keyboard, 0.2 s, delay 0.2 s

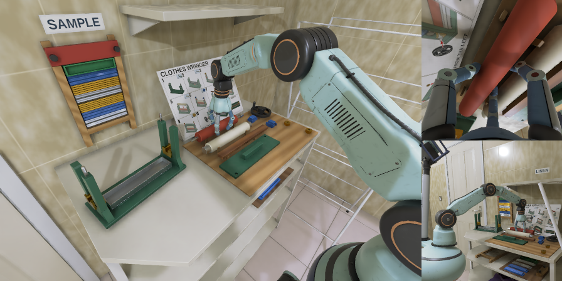R 53 478 741, 0 100 0, 70 1 -71, 57, tips 0 -31 147, 32 23 150, -31 23 150. Base. Camera 524, 2 60 80, 100 -3 0

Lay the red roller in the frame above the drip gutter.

> d1 r26 s18 q6 x15
